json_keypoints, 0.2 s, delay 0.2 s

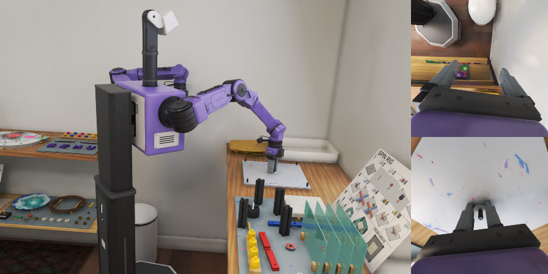R 618 -184 27, 0 0 -100, 92 39 0, 29. L 388 352 232, 0 0 -100, 71 71 0, 94. Base. Camera -562 -1345 666, 53 80 -29, 84 -54 5
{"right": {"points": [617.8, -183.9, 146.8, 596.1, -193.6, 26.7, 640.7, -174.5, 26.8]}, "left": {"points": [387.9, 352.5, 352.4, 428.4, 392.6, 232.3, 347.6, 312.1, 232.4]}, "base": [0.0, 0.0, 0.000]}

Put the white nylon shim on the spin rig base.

{"right": {"points": [618.2, -185.1, 148.0, 588.7, -197.2, 28.0, 647.1, -172.1, 27.9]}, "left": {"points": [387.9, 351.9, 352.6, 428.3, 392.0, 232.6, 347.5, 311.6, 232.6]}}
